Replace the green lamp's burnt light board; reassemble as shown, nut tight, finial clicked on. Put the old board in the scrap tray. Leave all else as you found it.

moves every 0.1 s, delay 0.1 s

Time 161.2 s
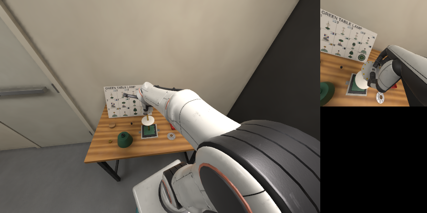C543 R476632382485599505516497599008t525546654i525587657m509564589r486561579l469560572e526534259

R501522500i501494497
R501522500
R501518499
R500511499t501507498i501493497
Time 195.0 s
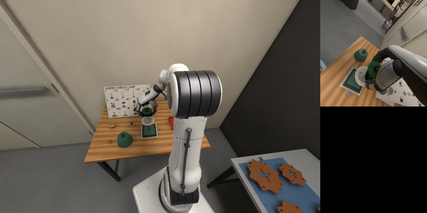C543 R477640382500600500401500487072t522520677i534613678m509613678r485561579l469560572e517535298

hold
R500510500
R500521500
R500523499
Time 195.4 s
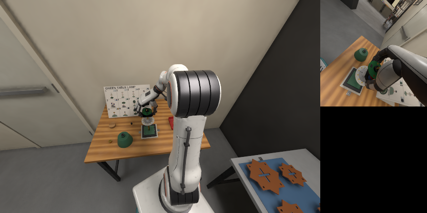C543 R477643382500600500401500487072t522520677i534613678m509613678r485561579l469560572e517536299

R501518500
R501513500
R501508500
R501503499
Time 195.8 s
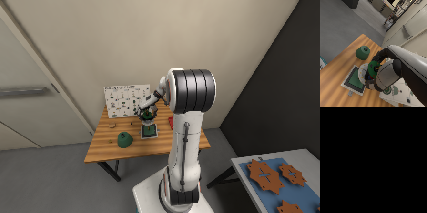C543 R477651382500600500401500487072t522520677i534613678m509614678r485561579l469560572e517537303

hold
R500500500
hold
Rt499509499i499496499m500495499
Rt500503500i500499500m500498500
Rt500499500i500501500m500501500
Rt500499500i500502500m500501500
Rt500498500i500502500m500502500
